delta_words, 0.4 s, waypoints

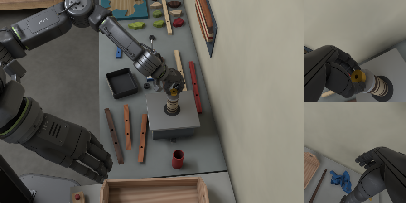R -121 478 243, 0 100 0, 99 0 -15, 81, tips 13 -10 103, 18 89 104, 3 90 105, -11 90 102, -24 88 86. L 82 923 741, 0 100 0, -93 0 -36, 20, tips 13 -24 104, 18 -56 105, 3 -56 105, -11 -52 103, -23 -54 91. Base. Camera 1147, 0 80 60, 100 0 0

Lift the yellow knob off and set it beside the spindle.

R right 1 tipaway 0 L left 6 up 32 away 8 ccw 2 close 15t502482494i499509498m500505499r500500500l500500500 B500500500
